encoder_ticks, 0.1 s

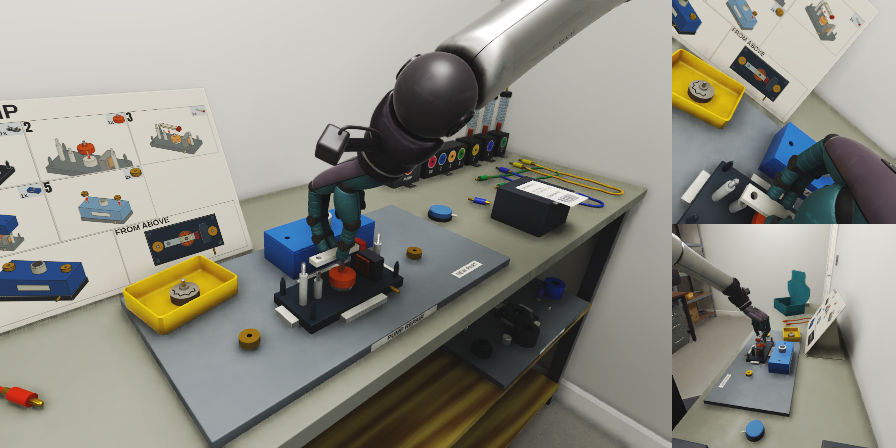R joints 17 89 58 106 37 -58 -80, 495 240 101, 0 0 -100, 96 26 0, 11, tips 15 31 125, 24 57 126, 6 57 126, -10 42 56, -22 42 52. Torso joints 889. Camera 72 455 369, 80 -41 -45, -43 -90 5
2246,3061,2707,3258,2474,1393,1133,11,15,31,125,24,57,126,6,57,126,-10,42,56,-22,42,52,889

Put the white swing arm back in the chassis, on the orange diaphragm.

2248,3079,2698,3244,2456,1399,1136,0,16,45,121,23,52,124,6,51,124,-10,43,55,-22,41,51,888
